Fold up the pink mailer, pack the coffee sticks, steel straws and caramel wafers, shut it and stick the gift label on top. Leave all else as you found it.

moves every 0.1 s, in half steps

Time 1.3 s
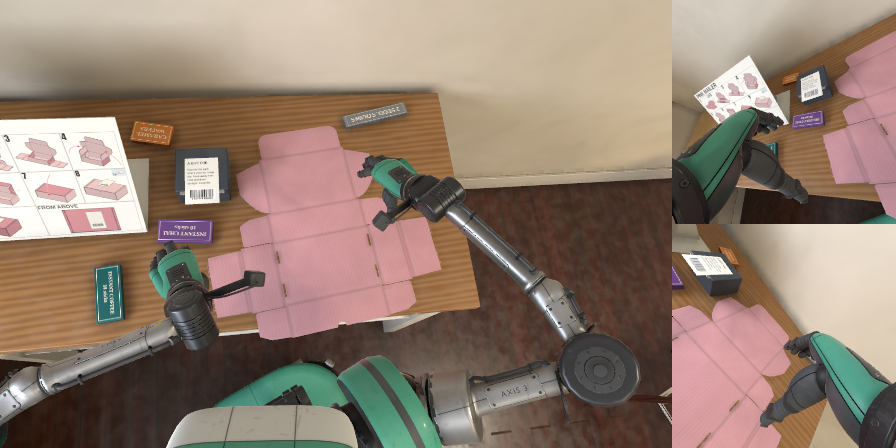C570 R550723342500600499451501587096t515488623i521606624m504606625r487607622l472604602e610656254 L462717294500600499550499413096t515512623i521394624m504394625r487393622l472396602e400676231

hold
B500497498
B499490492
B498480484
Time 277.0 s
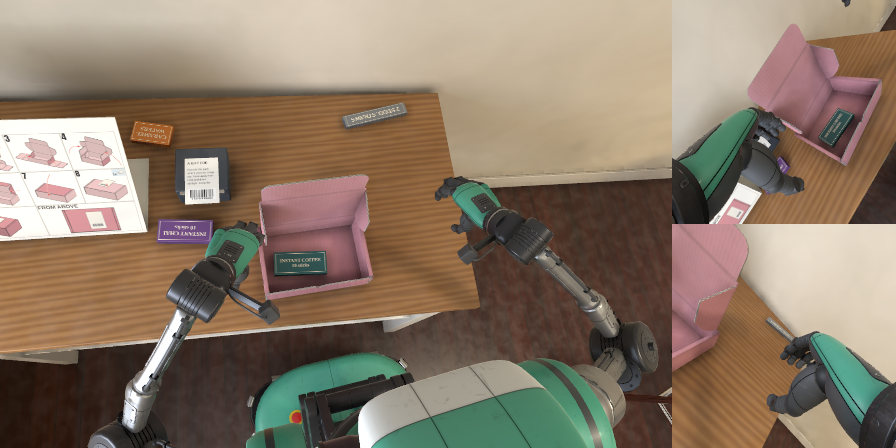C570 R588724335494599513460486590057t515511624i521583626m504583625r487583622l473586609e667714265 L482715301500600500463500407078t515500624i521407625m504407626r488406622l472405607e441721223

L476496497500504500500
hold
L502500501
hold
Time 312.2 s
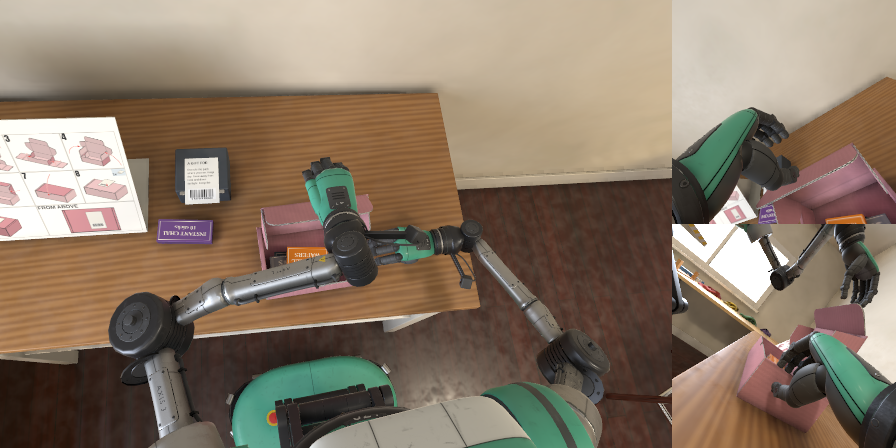C570 R555758315428568488433427487022t515529624i521565625m504565625r488565621l472567609e638712259 L523696332495596528518529406046t515484624i521423625m504422626r488422622l472420609e455688270

L504532563466500494500
Rm501488497 L498556553466500494500t500501500
L500560510475500494500e507512497
L506554466484500496500
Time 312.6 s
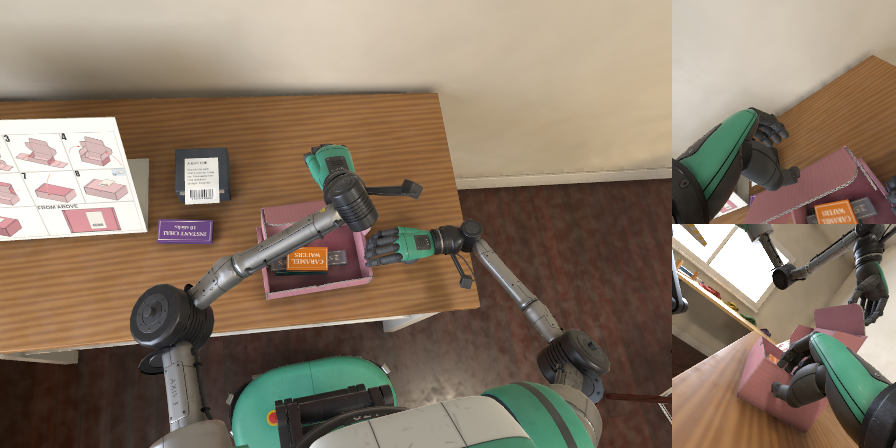C570 R555758315428568488433427487022t515529624i521566626m504566625r488565621l472567609e638712259 L524704339499600505519505402047t515484624i521422625m504422626r488422622l472420609e460688272

L512546441
Ri499481495 L513542435500500500500
L513542435504500501500
L512544437508500502500
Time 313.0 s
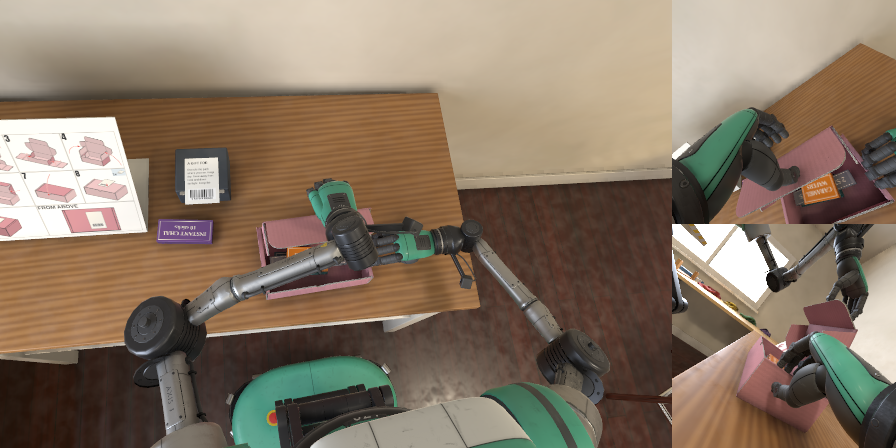C570 R555758315428568488433427487022t515529624i521565626m505565625r488565621l472567609e638712259 L526713325500600505519504402046t515484624i521422625m504422626r488422622l472420609e457695268

Ri499481494 L514548438510500502500
Rm500488496 L513554442512500503500e486526478
L512556447514500503500
L508558455516500504500t499502501
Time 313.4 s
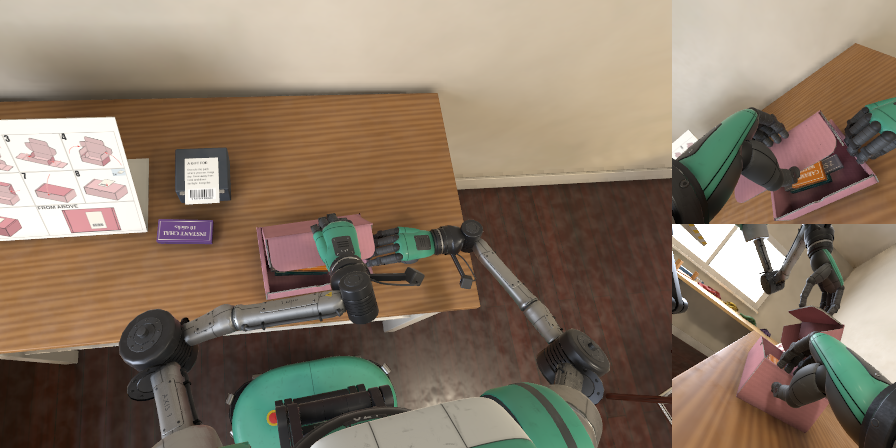C570 R555758315428568488433427487021t515529624i521565626m504565625r488565621l472567609e638712259 L529722311498599515518515403046t515485624i521423625m504423625r488422622l472420609e454701263

L509562463513500505500t500501500
Rm500489497 L506564473515500506500t500499500i500497501m500497501
L504562482518498504500t500499500i500495501m500496501
Ri500482494 L503558488521498505500i500492501m500495501e499516487
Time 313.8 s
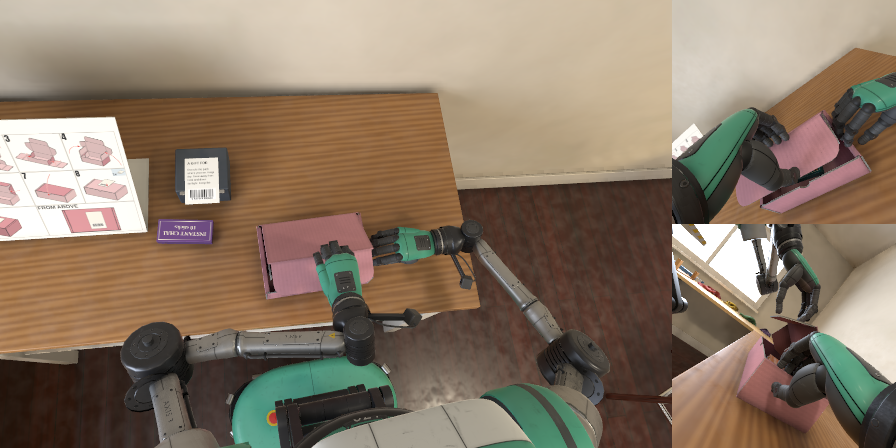C570 R555758315428568488433427487021t515529624i521565626m504565625r488565621l472567609e638712259 L531733303495596529518529406043t515485624i521428625m504425625r488422622l472420609e453707258

L500548500527498506500i500491501m500494501
L496536516529500507500i500489501
L495518532529500507500
L492500545529500509500i500491501m500496501
